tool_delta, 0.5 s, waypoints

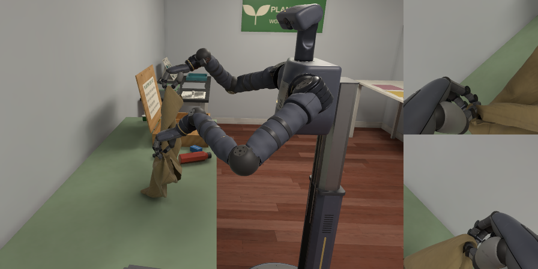R -146 301 1485, -33 94 -8, -91 -34 -23, 0, tips 18 49 119, 22 62 125, 4 60 125, -12 56 122, -28 87 110. L -147 511 1201, -19 98 3, 97 19 -16, 0, tips 19 -52 119, 29 -59 126, 4 -53 124, -12 -51 122, -27 -54 109. Base. Camera 1588, 1 33 94, 100 -2 0

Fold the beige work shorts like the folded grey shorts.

R519495475499499501500t502518490i498482492m500489495r500500500l500500500 L461503417506501503500t500481488i491521491m500507497r500500500l500500500 B500500500
